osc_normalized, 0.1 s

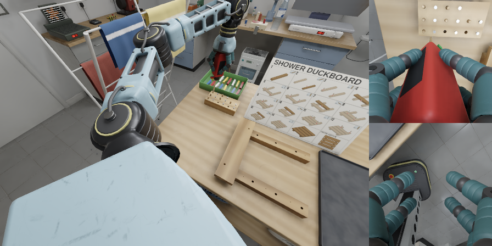R 390 -318 152, 0 0 -100, -19 -98 0, 36, tips 19 -26 131, 19 26 131, -19 26 131, -19 -26 131. L 510 485 231, -3 2 -100, 48 -88 -3, 17, tips 19 17 130, 19 -17 130, -19 -17 130, -19 18 130. Base. Head 60 52. Camera 91 66 554, 31 54 -78, 87 -50 0

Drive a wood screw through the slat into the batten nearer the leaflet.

[0.000, 0.000, 0.000, 0.000, 0.000, 0.000, 0.36, 0.000, 0.000, 0.000, 0.000, 0.000, 0.000, 0.000, 0.000, 0.000, 0.000, 0.000, 0.000, -0.001, 0.000, -0.026, -0.006, -0.009, 0.001, 0.95, 0.000, 0.000, 0.000, 0.000, 0.000, 0.000, 0.000, 0.000, 0.000, 0.000, 0.000, 0.000, 0.000, 0.000, 0.000, 0.000, 0.000]
